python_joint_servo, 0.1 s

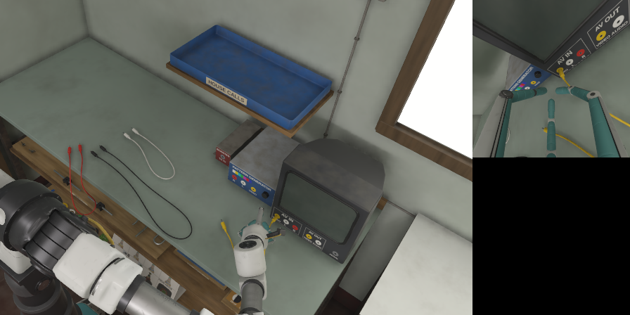R joints 23 81 -63 102 -39 -4 -72, 580 -365 81, 76 30 -58, -53 -25 -81, 22, tips 0 -17 200, 14 9 199, -15 9 200. Torso joints 396. Base. Camera -183 -690 1283, 58 34 -74, 57 -81 8
arm.servo_j([0.401, 1.408, -1.106, 1.787, -0.680, -0.075, -1.257])
arm.gripper.move(0.022)
arm.move_thumb(0.000, -0.017, 0.200)
arm.move_index(0.014, 0.009, 0.199)
arm.move_middle(-0.015, 0.009, 0.200)
torso.move(0.396)
base.move(0.000, 0.000, 0.000)

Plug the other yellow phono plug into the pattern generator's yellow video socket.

arm.servo_j([0.320, 1.410, -0.976, 1.738, -0.716, 0.164, -1.337])
arm.gripper.move(0.021)
arm.move_middle(-0.014, 0.009, 0.199)
